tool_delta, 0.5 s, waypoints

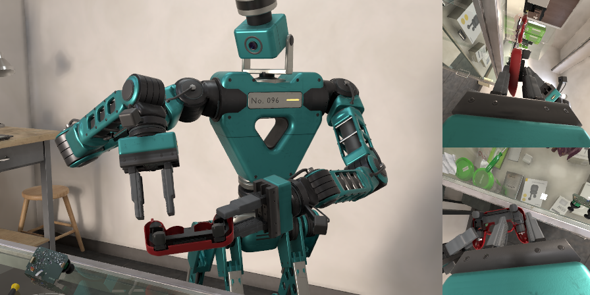R -106 229 740, 14 88 -45, -99 12 -7, 39. L 12 259 764, -85 16 -50, -10 -98 -16, 30. Camera 331, 0 17 99, 100 -1 0

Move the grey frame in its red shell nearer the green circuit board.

R495501521500500499500 L500500500500500500471
